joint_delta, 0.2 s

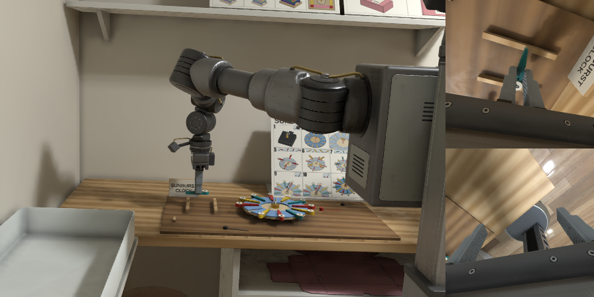R joints 134 43 -118 132 -72 26 -155, 403 -284 258, 0 0 -100, -50 -87 0, 110. L joints 102 48 -125 73 -67 15 30, 566 494 68, 0 0 -100, 100 6 0, 12. Torso joints 706. Camera -963 526 488, 98 -6 -19, -6 -100 5

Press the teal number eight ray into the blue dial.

R500500500500500499499500 L526509480600519474300496
